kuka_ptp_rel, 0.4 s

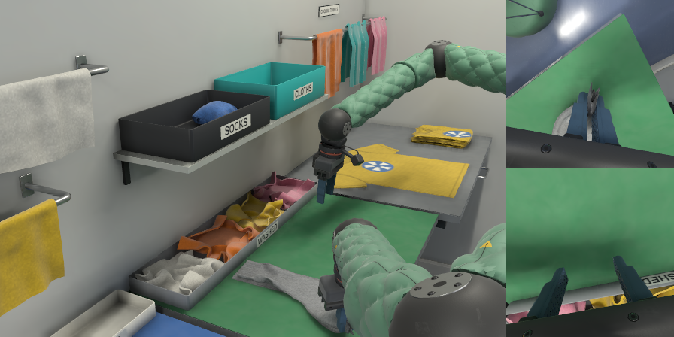R joints 94 44 -107 117 81 -74 74, 688 -144 103, 9 0 -100, 0 100 0, 60. L joints 93 78 -120 141 66 -61 19, 467 308 39, 11 -17 -98, 75 66 -3, 7. Torso joints 647. Base. Camera 206 1148 684, 46 -82 -34, -88 -48 -1

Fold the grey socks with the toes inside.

R: PTP_REL {A1 0.63, A2 -0.01, A3 -0.24, A4 0.20, A5 0.41, A6 0.00, A7 0.09}
L: PTP_REL {A1 5.22, A2 -10.30, A3 0.31, A4 -4.11, A5 13.80, A6 -12.75, A7 4.90}
L: GRIP(4.2)
SET_torso({t1 -4.1})
